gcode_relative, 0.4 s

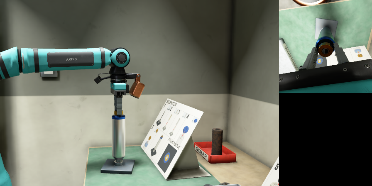R 480 111 1071, 0 0 -100, -10 99 0, 45. Camera 396 -983 1268, 16 98 -11, 99 -16 1

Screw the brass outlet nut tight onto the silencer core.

G91 G1 X-0.1 Y-0.3 Z0.0 A-0.1 B0.3 C44.7 S44.5
